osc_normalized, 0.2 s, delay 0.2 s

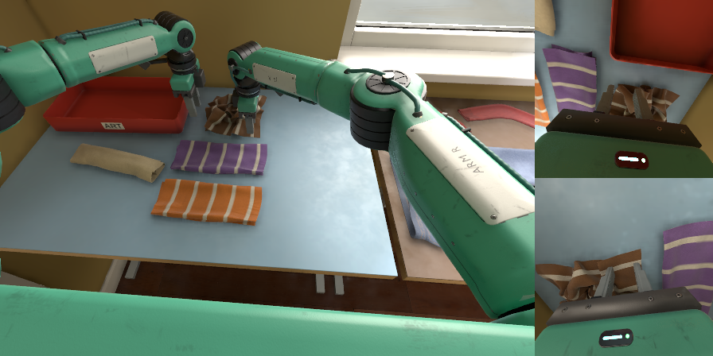R 723 99 20, 0 0 -100, -100 0 0, 36. L 719 260 81, -1 0 -100, 100 0 -1, 36. Base. Head 4 54. Camera 130 7 571, 58 4 -81, 7 -100 0

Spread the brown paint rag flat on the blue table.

[-0.002, 0.001, -0.021, 0.000, 0.000, 0.000, 0.34, 0.000, 0.000, 0.000, 0.000, 0.000, 0.000, 0.35, 0.000, 0.000, 0.000, 0.000, 0.000]
